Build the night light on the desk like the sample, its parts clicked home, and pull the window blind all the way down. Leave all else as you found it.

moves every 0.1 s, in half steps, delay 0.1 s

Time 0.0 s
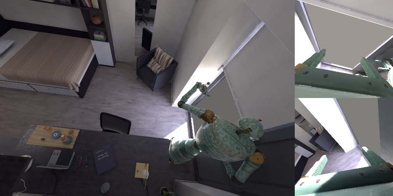C559 R765866329510536593592531478110e745807218 L719773446585553498497500400110e632788407

hold
B502504497
B507513489
B513524479
B520535469
B525544461
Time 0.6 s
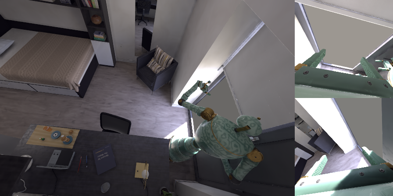C559 R764866334514536592591532474110e741807223 L723772453585553494493501400110e634788415

B529550456
B531552454
B530551456
B527548459
B523540465
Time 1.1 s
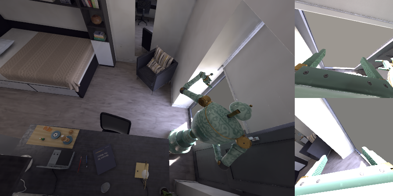C559 R761866355528536589586531460110e721807250 L739773479583553481478500402110e646788457

B518531472
B511520482
B505509493
B502507504
B503514515
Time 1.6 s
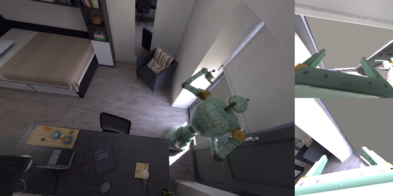C559 R762866367536536586582531453110e712807266 L751773493581553474469500405110e656788479

B505525525
B507534534
B508541540
B509545544
B509547546
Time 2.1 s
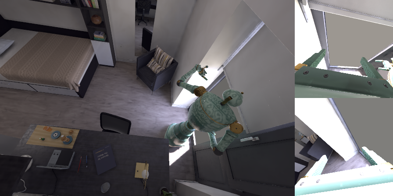C559 R756866390525536590587531463110e717807281 L730773514583553484481500402110e640788487

B508545545
B508541540
B507535533
B506527526
B503516516
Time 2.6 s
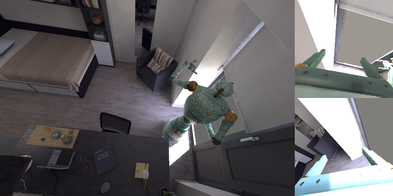C559 R743866419511536592592531476110e722807307 L699773537585553497496500400110e613788498

B501507508
B501505509
B502510520
B503518534
B503526547
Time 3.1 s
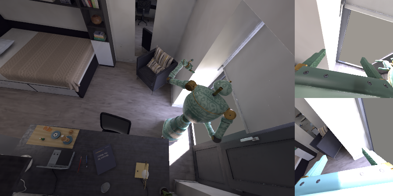C559 R739866426505536593593532482110e724807314 L688772541585553502502501400110e604788499

B504531557
B504536566
B504538571
B504539572
B504539572
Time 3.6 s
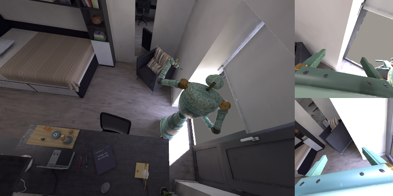C559 R719866452483536592595532505110e731807337 L642773551582553522526500403110e573788491

B504538570
B504534564
B503530555
B503524545
B502517532
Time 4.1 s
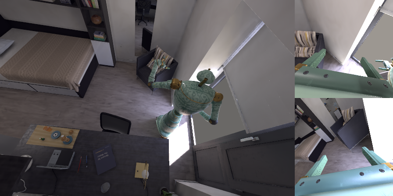C559 R695866471463536586591531526110e733807364 L597773550575553540547500412110e541788473

B501510518
B501504508
B503503509
B505507520
B508511533
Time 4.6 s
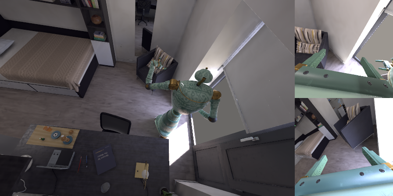C559 R687866476456536582589532533110e732807373 L583772547571553546554501416110e533788467

B510516545
B512520555
B514522563
B516524570
B517526574
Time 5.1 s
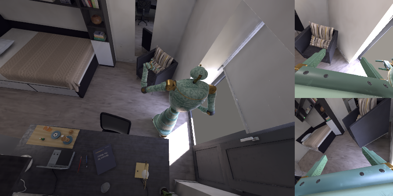C559 R668866489441536572580532550110e733807394 L552772539561553559570500428110e521788452

B516527574
B516527574
B516527574
B515525569
B514522563
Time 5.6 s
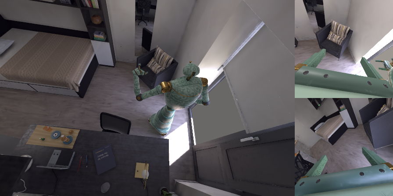C559 R637866501423536552563531571110e727807429 L512773516542553574587500451110e507788424

B512518553
B510515544
B508512534
B505508522
B503503510
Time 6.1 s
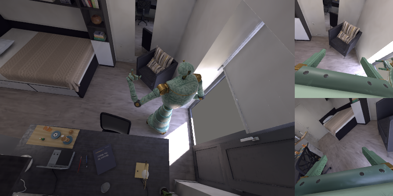C559 R617866504415536538550531581110e717807451 L491773497528553580594500466110e502788403

B502501507
B505502514
B509503526
B514504538
B517506548
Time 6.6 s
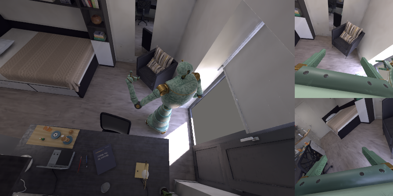C559 R612866506413536533544531584110e714807458 L487772490523553582596501473110e502788398

B520507557
B522508564
B524509570
B525510575
B526510576
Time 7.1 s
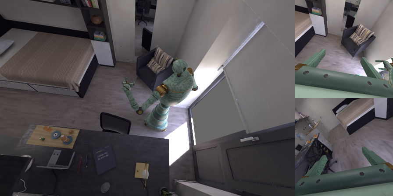C559 R591866510408536514526532591110e701807487 L472772469505553585600500494110e508788381

B526510577
B526509575
B525509572
B523508566
B520508559
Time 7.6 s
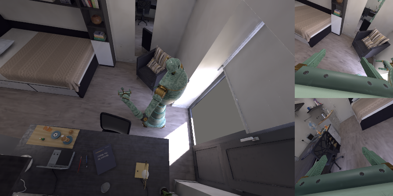C559 R560866508408536484496532595110e675807518 L460773432479553582597500525110e520788361

B517507551
B514505542
B511503532
B507502520
B503501509
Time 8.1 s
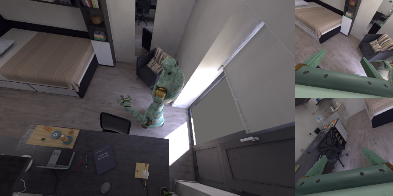C559 R545866503412536469481531593110e654807533 L458773412466553578592500540110e531788350

B502499507
B505497514
B510496525
B514494536
B517492546
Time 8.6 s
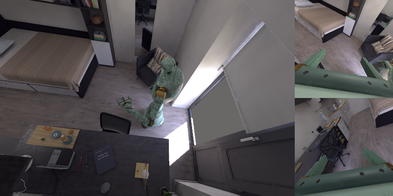C559 R541866503414536464475531592110e648807538 L460772406461553575589500546110e535788349

B521491556
B523490563
B525489569
B527489573
B529489577
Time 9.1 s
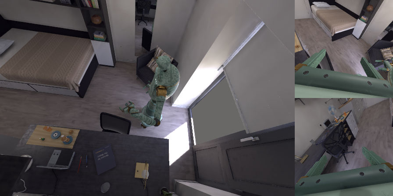C559 R523866500425536445454531583110e621807558 L467772388444553564576500565110e552788349

B530488578
B529488578
B528488576
B527489571
B525490565
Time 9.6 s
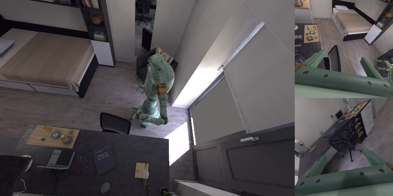C559 R502866491444536426432532566110e580807575 L481773367428553545554500584110e574788355

B522491559
B519492551
B515493542
B511495532
B508496521
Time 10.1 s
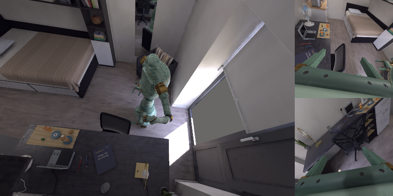C559 R490866482460536416421532552110e547807579 L494773356421553530536500593110e588788363

B504498509
hold
hold
hold
hold
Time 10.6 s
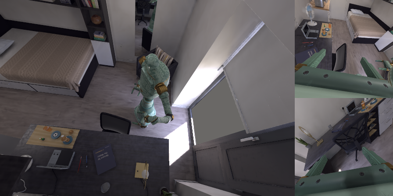C559 R489866480462536415419531550110e541807579 L496773354420553528534500594110e591788365

hold
hold
L498498502500502502500
L493496507499504506500
L485492512499504510500e502502502
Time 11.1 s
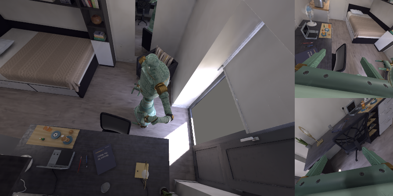C559 R489866480462536415419531550110e541807579 L495772355420552529534500594110e590788365

L478488517500506514500
L472484523498510520500e496504500
L467478528499510526500e498504502
L465472530501510528500e496506502
L464466534504510532500e492508503
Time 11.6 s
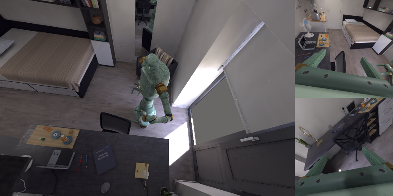C559 R488866480462536415419531550110e541807579 L489769360415540534540508591110e590789365

L462462537506508538500e493510505
L462456535509506541500e493512505
L463452530513502541500e493512505
L465448524517496542500e491514507
L468448516521492542500e491514507
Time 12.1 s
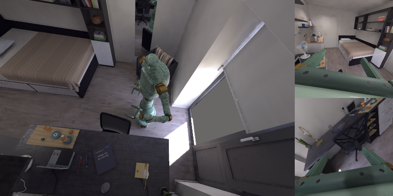C559 R489866480462536415419531550110e541807579 L477757370409502541541516590110e588791366

L470452503527488539500e491514507
L471460491532482535500e489516507
L471472479533474528500e489516509
L472490469537470520500e489516509
L471510461540466512500e489516509
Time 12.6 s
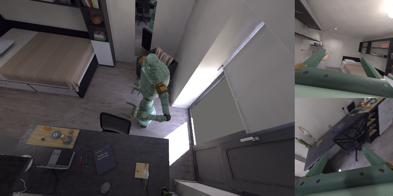C559 R488866480462536415419531550110e541807579 L469746368409464520521501598110e585794367

L473534457538464502500e489514507
L475556455537464492500e491512507
L475580459538464480500e489512507
L478598468535464472500e489512507
L486614482530466462500e489510507
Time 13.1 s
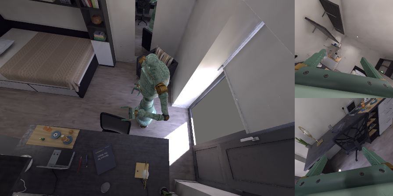C559 R488866480462536415419531550110e541807579 L462761357407471476486467593110e582798369

L493624493527472455500e491508505
L503630506523476451500e491508505
L512628517518482448500e490506503
L519622526514488446500e490506503
L528616533510492445500
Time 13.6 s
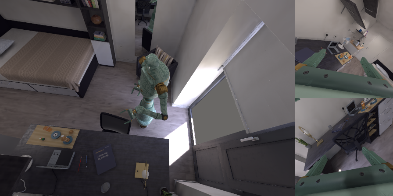C559 R488866480462536415419531550110e541807579 L461792357412513454453462579110e579801372

L532604537506496447500
L537590538504500451500
L536576536503504455500
L536564534502504462500
L531550529500506466500
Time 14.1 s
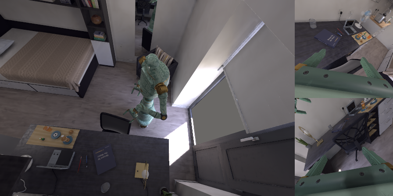C559 R488866480462536415419531550110e541807579 L471821368431556454437486577110e577803373

L527538523499506472500
L522528520500504480500
L516518514500504486500
L509510507499502492500
hold
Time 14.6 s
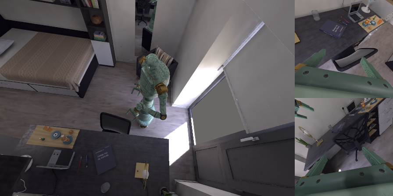C559 R488866480462536415419531550110e541807579 L477829373442569456439499579110e576804374

hold
hold
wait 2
B503496502
B508490505
B514483509
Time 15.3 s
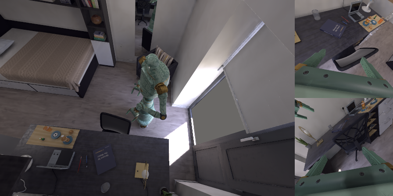C559 R488866480462536415419531549110e540807580 L478829373443569456439500579110e576804374

B518477513
B523471516
B527466518
B531463520
B534459522
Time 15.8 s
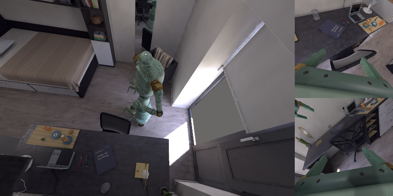C559 R470866486467536413416531545110e520807587 L466829378445569453435500576110e566804384

B536456524
B537454525
B538454525
B538454525
B537455524
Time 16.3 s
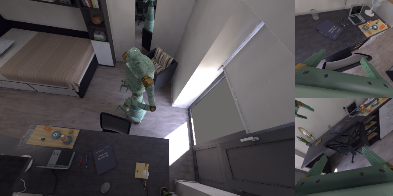C559 R441866492475536410412531537110e482807597 L447829384450569448428500569110e546804399

B535457523
B533460522
B530464520
B526468518
B521473515
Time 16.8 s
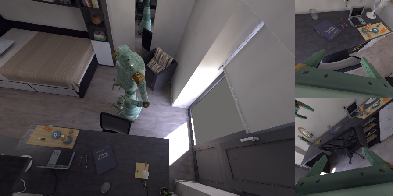C559 R414866495483536408410532529110e445807603 L429829388455569444422500563110e526804411

B517478511
B512485507
B507492504
B503496502
B504494503
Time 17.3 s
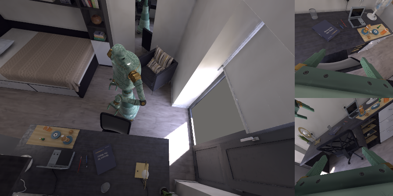C559 R404866495486536408409532526110e429807605 L422829389457569442420500560110e517804416

B510486507
B516478511
B522471514
B527464517
B531459520
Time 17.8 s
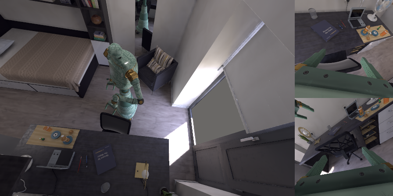C559 R392866496489536407408531523110e415807606 L414829391459569441418500557110e509804421

B533456522
B535454523
B536452524
B537451524
B536453523
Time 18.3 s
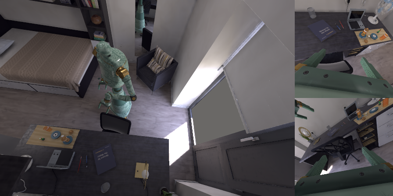C559 R362866497497536407406531515110e377807608 L394829394464569437413500550110e487804431

B535455523
B531459521
B527463518
B522470514
B517477511
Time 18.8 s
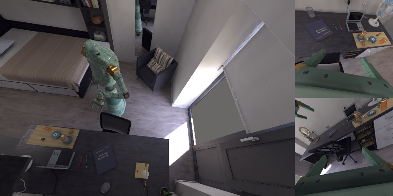C559 R336866495505536407405532507110e340807607 L375829394469569435410500543110e464804440

B512484508
B506492504
B503496502
B505493503
B511487506
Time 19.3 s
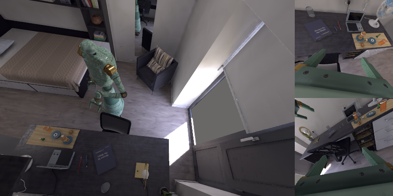C559 R329866494507536407405531505110e328807606 L370829394470569434409500541110e457804442

B517480509
B522474512
B526469515
B530465517
B533461518
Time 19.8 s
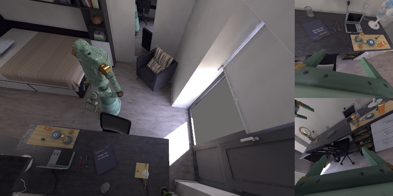C559 R313866490511536407405531501110e310807603 L358829393473569433407500537110e444804444

B535458519
B537457520
B537457521
B537456521
B536458520
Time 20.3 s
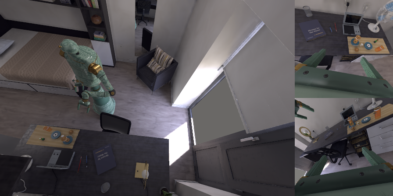C559 R288866484517536408405532495110e275807595 L340829390478569431405500531110e421804446

B534461518
B530464517
B526468515
B522473512
B517480509
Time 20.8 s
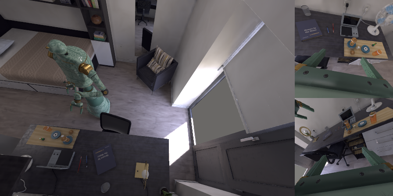C559 R262866475524536410406532488110e243807586 L320829385483569430403500524110e398804447

B512486507
B506493504
B503496502
B505495502
B509489504
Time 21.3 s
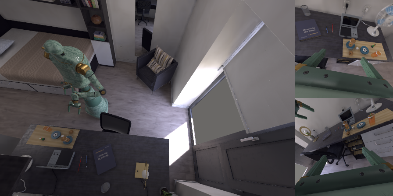C559 R256866472525536410406532486110e232807582 L316829383484569430402500522110e391804447

B514483506
B519477508
R496500500 B524472510
B528468512
B531464514
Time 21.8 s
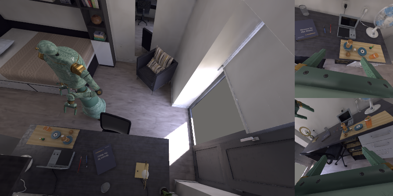C559 R242866467528536411407531483110e218807577 L305829380486569429402500519110e380804446

B533462515
B535460516
B537458517
B537457517
B538456516
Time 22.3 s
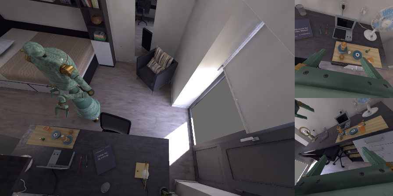C559 R217866455533536413408531478110e187807564 L285829372491569428401500513110e357804443

B537457516
B536459516
B533462515
B530465513
B527469512
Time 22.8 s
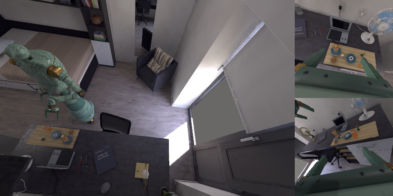C559 R191866441539536415409532472110e155807548 L265829363495569428400500507110e331804438

B523474510
B518479508
B514483506
B509489504
hold
